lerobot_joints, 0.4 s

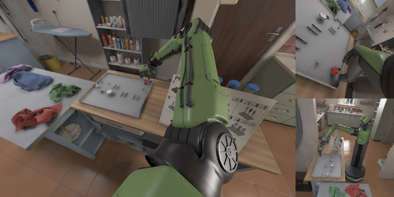R joints -51 123 75 14 100, 551 -544 78, 7 -24 -97, 95 30 0, 42, tips 15 18 124, 24 75 125, 6 76 125, -10 40 66. Torso joints 629. Base. Head -49 48. Camera 101 -59 562, 44 -50 -75, -75 -66 0
{"j1.pos": -51.4, "j2.pos": 122.9, "j3.pos": 74.8, "j4.pos": 14.4, "j5.pos": 100.1, "grip.pos": 44, "thumb_x.pos": 15.0, "thumb_y.pos": 18.5, "thumb_z.pos": 124.3, "index_x.pos": 23.6, "index_y.pos": 75.3, "index_z.pos": 125.3, "middle_x.pos": 6.1, "middle_y.pos": 75.8, "middle_z.pos": 124.9, "ring_x.pos": -9.8, "ring_y.pos": 40.2, "ring_z.pos": 66.0, "t1.pos": 629.3, "forward.pos": 0.0, "left.pos": 0.0, "turn_left.pos": 0.0, "pan.pos": -48.7, "tilt.pos": 48.4}

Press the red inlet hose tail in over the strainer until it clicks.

{"j1.pos": -57.0, "j2.pos": 125.8, "j3.pos": 77.2, "j4.pos": 3.1, "j5.pos": 111.9, "grip.pos": 44, "thumb_x.pos": 14.9, "thumb_y.pos": 18.7, "thumb_z.pos": 124.3, "index_x.pos": 23.3, "index_y.pos": 74.9, "index_z.pos": 125.0, "middle_x.pos": 6.1, "middle_y.pos": 75.4, "middle_z.pos": 125.3, "ring_x.pos": -9.1, "ring_y.pos": 40.2, "ring_z.pos": 66.1, "t1.pos": 629.3, "forward.pos": 0.0, "left.pos": 0.0, "turn_left.pos": 0.0, "pan.pos": -48.7, "tilt.pos": 48.4}
